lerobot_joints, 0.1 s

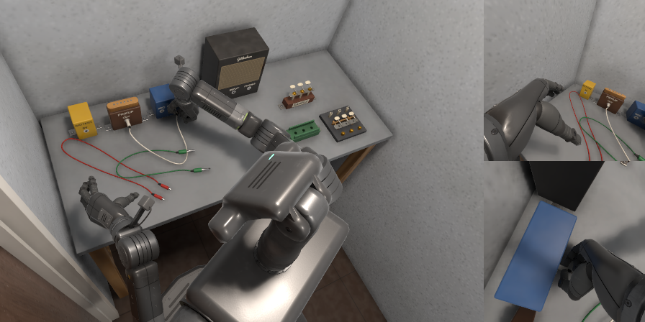R joints 40 34 -24 85 32 -105 144, 541 -348 852, 48 32 -82, -45 -71 -54, 0, tips 16 37 106, 19 55 108, 7 45 62, -10 43 56, -22 42 51. L joints 5 6 -33 134 -15 -68 73, 423 14 976, 48 -63 -60, -87 -44 -23, 96, tips 15 12 123, 21 -106 124, 4 -106 125, -13 -107 122, -28 -104 102. Torso joints 310. Base. Camera 13 231 1854, 20 -50 -85, -79 -59 16
{"right_j1.pos": 39.6, "right_j2.pos": 34.2, "right_j3.pos": -24.0, "right_j4.pos": 84.7, "right_j5.pos": 32.2, "right_j6.pos": -105.3, "right_j7.pos": 144.1, "right_grip.pos": 0, "right_thumb_x.pos": 16.3, "right_thumb_y.pos": 36.8, "right_thumb_z.pos": 106.1, "right_index_x.pos": 18.6, "right_index_y.pos": 55.0, "right_index_z.pos": 108.5, "right_middle_x.pos": 6.6, "right_middle_y.pos": 45.3, "right_middle_z.pos": 62.3, "right_ring_x.pos": -10.3, "right_ring_y.pos": 43.2, "right_ring_z.pos": 56.0, "right_little_x.pos": -22.1, "right_little_y.pos": 42.0, "right_little_z.pos": 50.9, "left_j1.pos": 5.1, "left_j2.pos": 5.9, "left_j3.pos": -32.8, "left_j4.pos": 134.5, "left_j5.pos": -15.5, "left_j6.pos": -67.7, "left_j7.pos": 73.2, "left_grip.pos": 100, "left_thumb_x.pos": 15.1, "left_thumb_y.pos": 12.0, "left_thumb_z.pos": 123.1, "left_index_x.pos": 21.1, "left_index_y.pos": -105.7, "left_index_z.pos": 124.2, "left_middle_x.pos": 4.0, "left_middle_y.pos": -106.2, "left_middle_z.pos": 125.3, "left_ring_x.pos": -12.5, "left_ring_y.pos": -106.8, "left_ring_z.pos": 121.6, "left_little_x.pos": -28.2, "left_little_y.pos": -104.4, "left_little_z.pos": 102.2, "t1.pos": 309.6, "forward.pos": 0.0, "left.pos": 0.0, "turn_left.pos": 0.0}

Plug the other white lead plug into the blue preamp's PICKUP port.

{"right_j1.pos": 39.7, "right_j2.pos": 34.2, "right_j3.pos": -24.1, "right_j4.pos": 84.6, "right_j5.pos": 32.3, "right_j6.pos": -105.3, "right_j7.pos": 144.1, "right_grip.pos": 0, "right_thumb_x.pos": 16.3, "right_thumb_y.pos": 35.8, "right_thumb_z.pos": 106.1, "right_index_x.pos": 18.7, "right_index_y.pos": 55.9, "right_index_z.pos": 108.4, "right_middle_x.pos": 6.6, "right_middle_y.pos": 45.3, "right_middle_z.pos": 62.3, "right_ring_x.pos": -10.4, "right_ring_y.pos": 43.5, "right_ring_z.pos": 55.9, "right_little_x.pos": -21.7, "right_little_y.pos": 41.9, "right_little_z.pos": 50.8, "left_j1.pos": 5.1, "left_j2.pos": 5.9, "left_j3.pos": -32.8, "left_j4.pos": 134.5, "left_j5.pos": -15.5, "left_j6.pos": -67.7, "left_j7.pos": 73.2, "left_grip.pos": 100, "left_thumb_x.pos": 15.1, "left_thumb_y.pos": 12.0, "left_thumb_z.pos": 123.1, "left_index_x.pos": 21.1, "left_index_y.pos": -105.7, "left_index_z.pos": 124.2, "left_middle_x.pos": 4.0, "left_middle_y.pos": -106.2, "left_middle_z.pos": 125.3, "left_ring_x.pos": -12.5, "left_ring_y.pos": -106.8, "left_ring_z.pos": 121.6, "left_little_x.pos": -28.2, "left_little_y.pos": -104.4, "left_little_z.pos": 102.2, "t1.pos": 309.6, "forward.pos": -0.2, "left.pos": 0.1, "turn_left.pos": 0.0}
